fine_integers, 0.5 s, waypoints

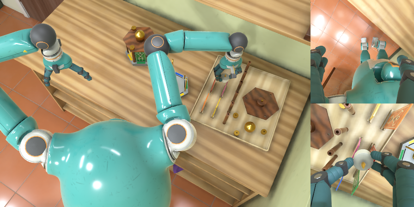R 388 -479 166, 0 0 -100, 0 100 0, 30, tips 0 -24 145, 12 23 146, -12 24 147. L 300 146 377, 0 0 -100, 0 -100 0, 126, tips 0 75 145, 12 -74 147, -12 -74 147. Base. Camera -271 -160 1257, 45 0 -89, -7 -100 -3
38774,-47929,16591,28,-31386,-50,2968,0,-2362,14510,1151,2276,14646,-1152,2357,14667,29966,14599,37667,-31406,-6,-29,12610,0,7515,14544,1152,-7408,14653,-1152,-7409,14653,0,0,0

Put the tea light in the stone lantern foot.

38809,-47915,16576,30,-31387,-45,1510,0,-1458,14225,1151,1639,14457,-1151,1620,14466,29990,14607,37646,-31405,-3,-34,12610,0,7515,14544,1151,-7409,14653,-1152,-7409,14653,-5708,-996,2706
